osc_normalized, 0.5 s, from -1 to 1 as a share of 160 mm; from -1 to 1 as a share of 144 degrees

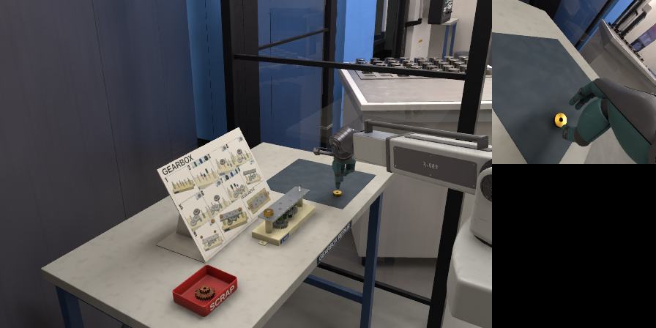R 623 -411 60, 0 0 -100, 34 -94 0, 40, tips 15 20 122, 24 75 123, 6 75 123, -9 31 79, -18 32 70. Base. Camera 22 999 778, 53 -75 -39, -82 -57 -3

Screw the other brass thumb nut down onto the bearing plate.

[0.001, -0.001, -0.068, 0.000, 0.000, 0.000, 0.13, 0.000, 0.000, 0.000, 0.000, 0.000, 0.000, 0.000, 0.000, 0.000, 0.000, 0.000, 0.000, 0.000, 0.000, 0.000, 0.000, 0.000, 0.000]
